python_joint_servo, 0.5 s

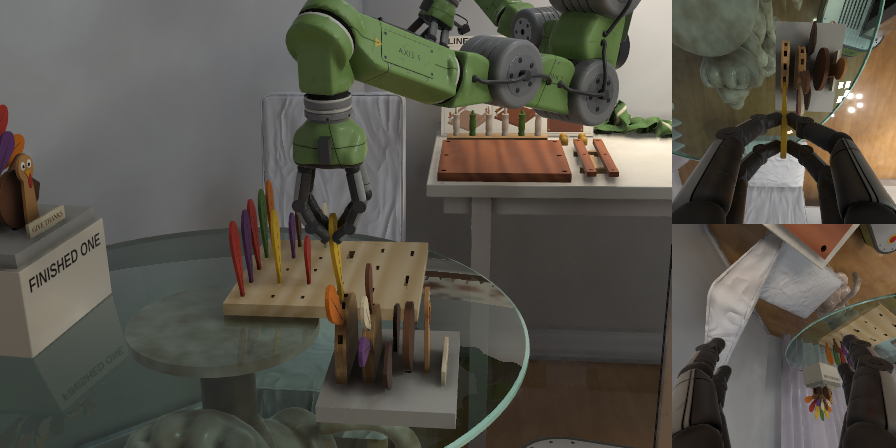R joints 44 14 70 37 101 -152 -96, 539 -438 331, 40 39 -83, -69 72 0, 126, tips 18 -74 147, 18 74 147, -18 74 147, -18 -74 147. L joints 56 13 81 18 66 -152 20, 363 598 269, 1 -6 -100, -98 -21 0, 0, tips 19 8 146, 18 -8 146, -18 -9 146, -18 8 147. Torso joints 717. Base. Camera -36 1633 651, 34 -88 -32, -94 -35 -3
right.servo_j([0.762, 0.251, 1.218, 0.650, 1.769, -2.648, -1.674])
right.gripper.move(0.126)
right.move_thumb(0.018, -0.074, 0.147)
right.move_index(0.018, 0.074, 0.147)
right.move_middle(-0.018, 0.074, 0.147)
right.move_ring(-0.018, -0.074, 0.147)
left.servo_j([0.983, 0.230, 1.415, 0.309, 1.158, -2.651, 0.354])
left.gripper.move(0.000)
left.move_thumb(0.019, 0.008, 0.146)
left.move_index(0.018, -0.008, 0.146)
left.move_middle(-0.018, -0.009, 0.146)
left.move_ring(-0.018, 0.008, 0.147)
torso.move(0.717)
base.move(0.000, 0.000, 0.000)

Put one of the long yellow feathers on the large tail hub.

left.servo_j([0.976, 0.208, 1.411, 0.328, 1.143, -2.638, 0.348])
left.move_thumb(0.019, -0.005, 0.140)
left.move_index(0.018, 0.013, 0.135)
left.move_middle(-0.018, 0.010, 0.136)
left.move_ring(-0.018, -0.012, 0.137)
